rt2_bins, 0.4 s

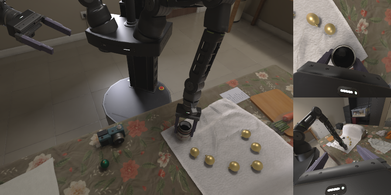R 475 -45 485, -14 90 -41, 99 13 -4, 110. L 408 452 36, 34 2 -94, 8 -100 0, 69. Camera 897 462 798, -62 -26 -74, -36 93 -3

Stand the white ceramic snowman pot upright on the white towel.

0 128 128 128 128 128 128 0 128 128 128 128 128 127 41
